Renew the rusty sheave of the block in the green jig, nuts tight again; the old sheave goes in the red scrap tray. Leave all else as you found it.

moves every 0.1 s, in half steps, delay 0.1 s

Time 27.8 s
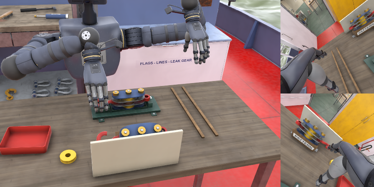C532 R468639458500600500530500405096t515488623i521606624m504606625r487607622l472604602e385622481 L556619516500600500470500595096t515512623i521394624m504394625r487393622l472396602e577619598

hold
L490500503
L473502505
L451502507
L433504510
L424504513
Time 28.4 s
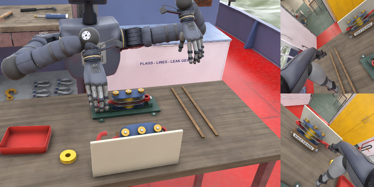C532 R468639458500600500530500405096t515488623i521606624m504606625r487607622l472604602e385622481 L549620517500600500470500595096t515512623i521394624m504394625r487393622l472396602e577619597

L422506513
L437504512
L453504508
L474502503
hold
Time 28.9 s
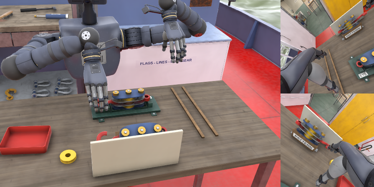C532 R468639458500600500530500405096t515488623i521606624m504606625r487607622l472604602e385622481 L533621520500600500470500595096t515512623i521394624m504394625r487393622l472396602e576615592

hold
R496500502
R479498510e474488503
R456496522e451480507
R430494536e429484511
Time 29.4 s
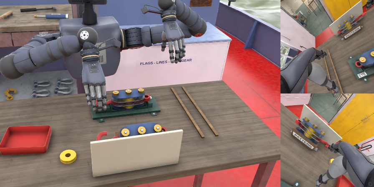C532 R465639459500600500530500405096t515488623i521606624m504606625r487607622l472604602e383621481 L533621520500600500470500595096t515512623i521394624m504394625r487393622l472396602e575614591

R411494544e410480519 L498498502
R403494547e403486525
R403494549e407496529
R403494549
R403494547
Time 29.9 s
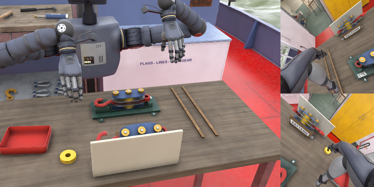C532 R441638471500600499530499405096t515488623i521606624m504606625r487607622l472604602e360618486 L532621520500600500470500595096t515512623i521394624m504394625r487393622l472396602e575615591

R403492547
R409492546
R428494535
R452496523
R477498512
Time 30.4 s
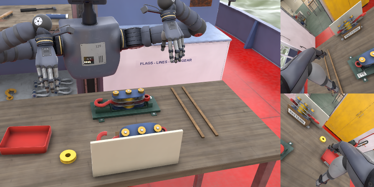C532 R419636482500600500530499405096t515488623i521606624m504606625r487607622l472604602e338621498 L532621520500600500470500595096t515512623i521394624m504394625r487393622l472396602e575615591

hold
R500500500
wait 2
Rr500499500
Ri501500500m501500500r500480501l501492504
Ri502500500m502500500r501448487l503463506
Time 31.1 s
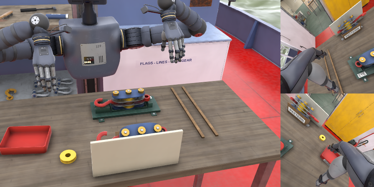C532 R417636483500600500530500405096t515488623i521606624m504606625r487606622l472604602e336621500 L532621520500600500470500595096t515512623i521394624m504394625r487393622l472396602e575615591

Ri502500500r502438457l507439486
Rr502459447l506447460
Rr502486461l505474456
Rr501498487l501496474
Rr500500498l500500492
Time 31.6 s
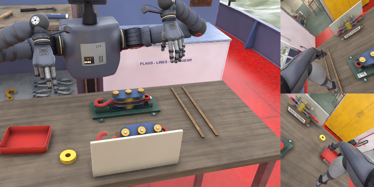C532 R417636483500600500530500405096t515488623i523606624m506606625r490540571l479538571e336621500 L532621520500600500470500595096t515512623i521394624m504394625r487393622l472396602e575615591

Rr500500498l500500498
Rr500501497l500500498 Lr500502500
Rr500500498 Li501500500m501500500r500520501l501508504
Rr500500499l500500498 Li502500500r501551487l503537506
Rl500500498 Li502500500m502500500r502562457l507561486
